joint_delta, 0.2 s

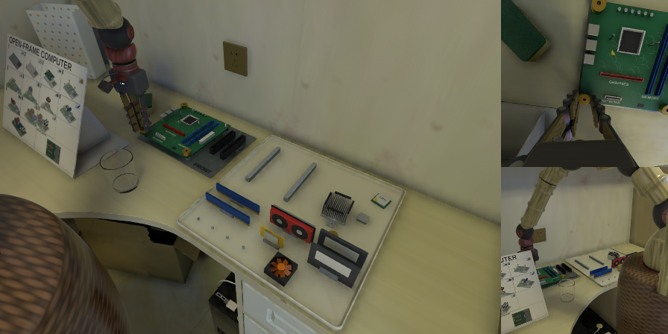R joints -13 40 34 72 0 34 21, 653 139 831, -1 0 -100, -15 -99 0, 23. Torso joints 313. Base. Camera -2 -407 1379, 70 21 -68, 29 -96 0

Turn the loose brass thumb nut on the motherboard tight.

R500501500500499500531515 B500500500
